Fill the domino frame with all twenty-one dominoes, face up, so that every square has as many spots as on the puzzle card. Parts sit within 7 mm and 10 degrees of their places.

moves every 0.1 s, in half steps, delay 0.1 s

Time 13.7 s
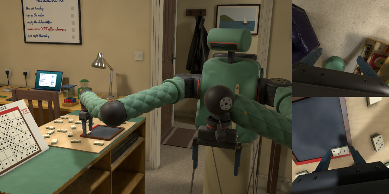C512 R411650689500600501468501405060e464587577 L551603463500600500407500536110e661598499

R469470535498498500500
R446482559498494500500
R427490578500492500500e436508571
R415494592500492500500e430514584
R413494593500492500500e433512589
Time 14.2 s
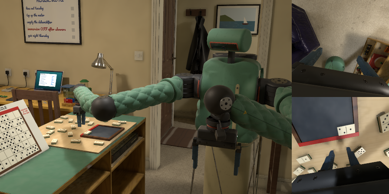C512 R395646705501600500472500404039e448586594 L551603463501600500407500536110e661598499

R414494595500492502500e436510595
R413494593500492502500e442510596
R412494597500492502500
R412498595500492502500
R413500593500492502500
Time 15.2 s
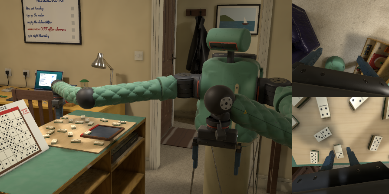C512 R351649750501600500486500401039e423587648 L551603463500600500407500536110e662598499

R493508507
R500504502
hold
hold
hold
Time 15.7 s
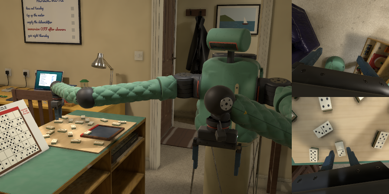C512 R350651751500600500486500401039e422588650 L551603463500600500407500536110e661598499

hold
R502506500
R502516500
R502516502
R502510502
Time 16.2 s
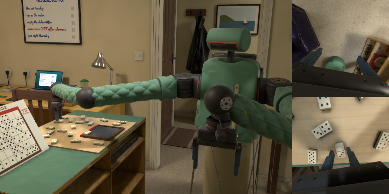C512 R350654751500600500486500401039e423588650 L551603463500600500407500536110e661598499

R502504502
hold
R502496502500498500481
hold
hold
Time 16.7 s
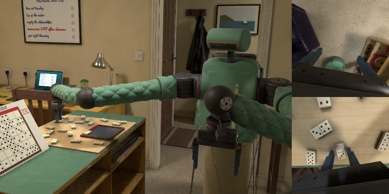C512 R350655751500600500487500401026e423589650 L551603463500600500407500536110e661598499

hold
hold
R504496499500500500492
hold
R502496502
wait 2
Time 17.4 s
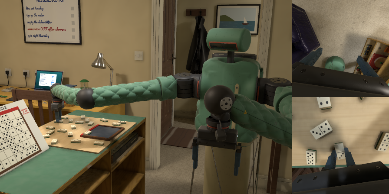C512 R350655751500600500487500401026e423589650 L551603463500600500407500536110e661598499

hold
R502474500
R506454497
R520450485500492502500e506498471
R535454468500480502500
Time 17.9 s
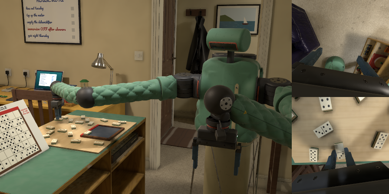C512 R352648750500600500489500401026e423587647 L551603463501600500407500536110e662598499

R558470446500466500500
R578484429500456498500
R587492420500452498500e540516391
R594496412500448498500e548520383
R596498412500446498500e553516386
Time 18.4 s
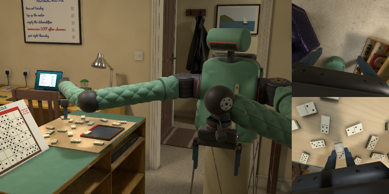C512 R372644731499600500529501404026e432588621 L551603463501600500407500536110e661598499

R596498412500444498500e559514387
R596498414500446498500e564518393
R598498412500446498500e570520394
R596498412500446498500e575520399
R592500413500446498500
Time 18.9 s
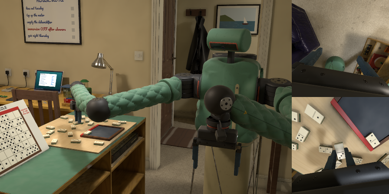C512 R397644707499600500572501431026e449591594 L551603463501600500407500536110e661598499

R592502415500448498500
R587504422500450498500
R569508439500460498500
R551512453500470498500
R529512477500486498500
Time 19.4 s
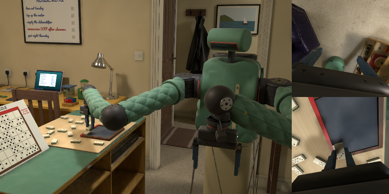C512 R417646688499600500594501465026e468593575 L551603463500600500407500536110e661598499

R511510494500496498500
R504508499
R502502500
R502498500
hold
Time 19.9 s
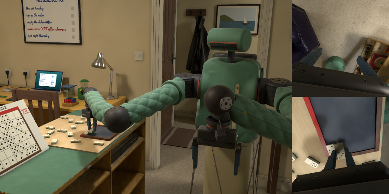C512 R418648687500600500594500467026e469595574 L551603463501600500407500536110e661598499

hold
hold
R500504502500498500500
R501512504e511522494
R500512502
R500510500
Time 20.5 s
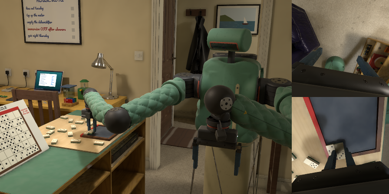C512 R418651687501600500595500468026e469597574 L551603463500600500407500536110e661598499

R498506500
R500500500500500502515
R500498500498500502507
hold
R502496502500500500500
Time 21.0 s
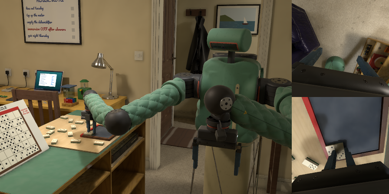C512 R417652686500600500595500467038e469597574 L551603463500600500407500536110e661598499

hold
hold
hold
hold
R500484502
R496472503500502500533
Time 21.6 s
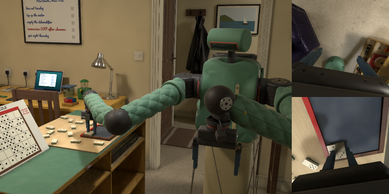C512 R417651687500600500595500468033e469597574 L551603463500600500407500536110e661598499

R478468503500508500500
R453474507500518500500
R415480513500530500500
R387490518500540500500
R370494520500546500500e447490551
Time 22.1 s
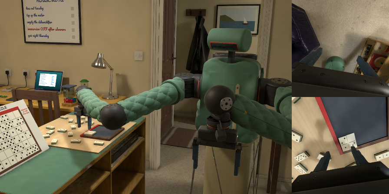C512 R399646689501600500585500448066e460591581 L551603463500600500407500536110e661598499

R366496521500548502500e446496557
R363496519500548502500e445496563
R361494520498548502500e444494569
R365494519499548504500e445492573
R363496519501548504500e444496582
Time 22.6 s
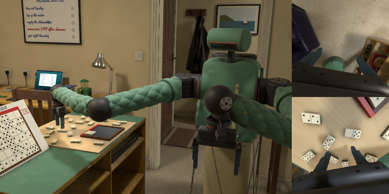C512 R362646694501600500554499416066e444588600 L551603463500600500407500536110e661598499

R359498520500550502500e442498594
R364504521500548502500e447502599
R381508519501542504500e454504594
R401510514499536504500e463508587
R438512508499522504500e475510561
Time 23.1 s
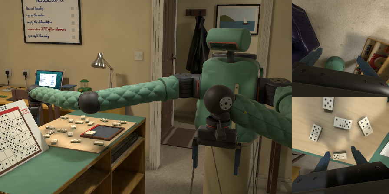C512 R327648698501600500515500401066e430587626 L551603463501600500407500536110e662598499

R472510504499512504500
R490506500
R500502500
R503500504500500500500
R503498504
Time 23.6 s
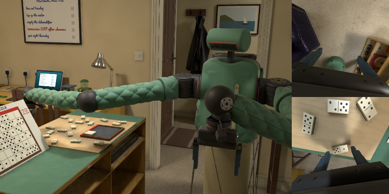C512 R323651699500600500510500400066e428588630 L551603463500600500407500536110e661598499

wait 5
R502494502
hold
hold
hold
R504506499
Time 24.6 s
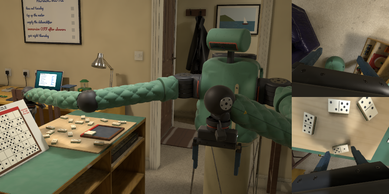C512 R323651699500600500510500400066e428588630 L551603463500600500407500536110e661598499

R504516499
R502516502
R502510502
R502502502
hold
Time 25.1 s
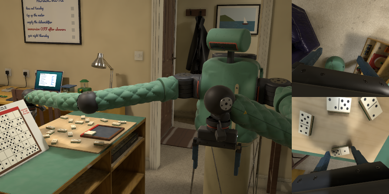C512 R323655699500600500510500400066e428589630 L551603463501600500407500536110e661598499

R502496500500498500481
R502496500
hold
hold
hold
R502496502500500502492
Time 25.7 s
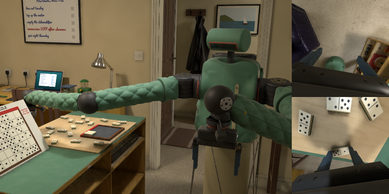C512 R323655699500600500510500401053e428589630 L551603463500600500407500536110e661598499

hold
hold
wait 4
R502474502
R508454501500496500500
R528448498500482500500
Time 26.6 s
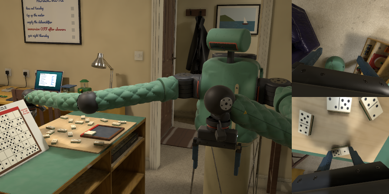C512 R323652699500600500511500401053e428587629 L551603463501600500407500536110e661598499

R552456494500464500500
R579470488500442498500e527508437
R601482486502424498500e538520421
R611492487502416500500e547522414
R615496486500414498500e548522420
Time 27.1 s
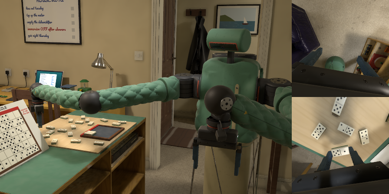C512 R342644696499600500557501418053e437587610 L551603463501600500407500536110e661598499

R617498486500412498500e549528426
R619498483502410498500e551528427
R617498484502412498500e552522431
R617500486500412498500e553530437
R621498485500410498500
